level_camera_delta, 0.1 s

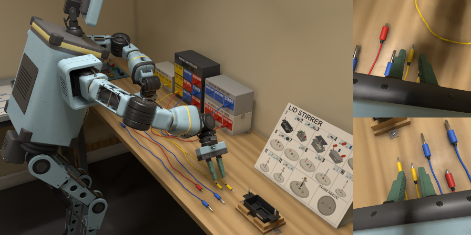R 165 918 1269, 28 79 -54, -89 1 -45, 25. L -181 918 1839, -32 84 44, 81 0 58, 25. Base. Camera 970, 0 47 88, 100 0 0

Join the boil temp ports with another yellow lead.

R500502500500500500500 L500502500500501500500
